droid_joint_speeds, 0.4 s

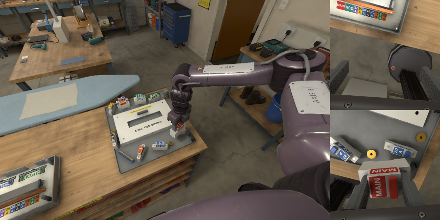R joints 94 46 -110 98 -72 0 -64, 480 -236 1022, 0 0 -100, 42 -91 0, 44. L joints 4 128 -8 117 -68 32 132, 365 424 1224, 0 1 -100, 22 -98 -1, 110. Torso joints 889. Base. Head -21 49. Camera 126 -36 1597, 62 -23 -75, -35 -94 0

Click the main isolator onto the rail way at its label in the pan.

[0.00, 0.03, 0.00, 0.03, 0.00, -0.01, 0.00, 0.69, 0.04, 0.00, -0.01, 0.04, -0.01, 0.00, 0.02, 0.00, 0.000, 0.050, 0.176, 0.374, 0.00, 0.00]
